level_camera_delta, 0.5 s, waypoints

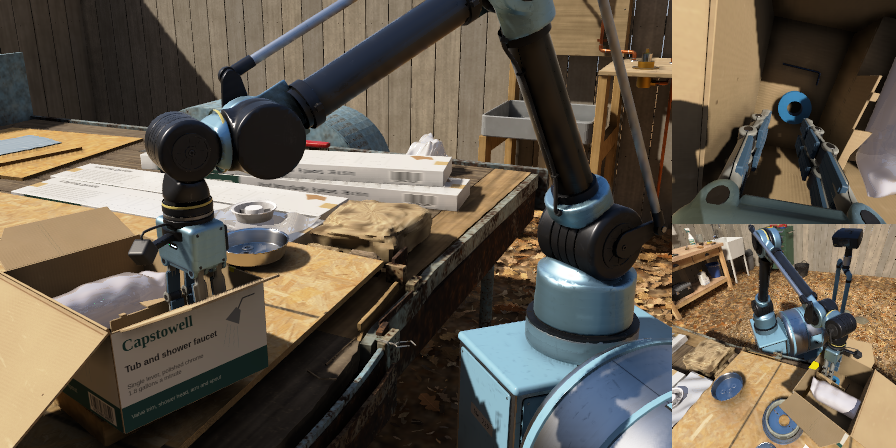R -194 444 840, 0 100 0, -71 0 70, 45. Camera 594, -1 33 94, 100 2 0

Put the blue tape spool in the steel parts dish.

R489501496500432500500
